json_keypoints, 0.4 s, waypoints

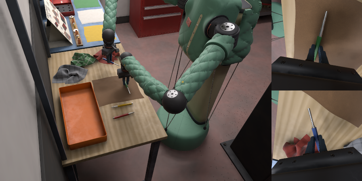R 679 -147 922, 0 0 -100, 76 65 0, 14. L 615 59 874, 0 0 -100, 100 0 0, 14. Base. Camera 966 1176 2011, -25 -65 -72, -95 31 5
{"right": {"points": [679.2, -147.7, 1042.2, 666.3, -158.1, 922.2, 692.1, -136.1, 922.3]}, "left": {"points": [615.5, 58.6, 993.7, 632.2, 59.1, 873.7, 598.3, 59.0, 873.8]}, "base": [0.0, 0.0, 0.000]}

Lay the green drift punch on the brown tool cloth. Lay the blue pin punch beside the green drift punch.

{"right": {"points": [679.1, -147.2, 1042.6, 667.7, -156.4, 922.6, 690.6, -137.0, 922.7]}, "left": {"points": [616.1, 59.4, 991.6, 630.9, 60.0, 871.5, 600.8, 59.9, 871.6]}}
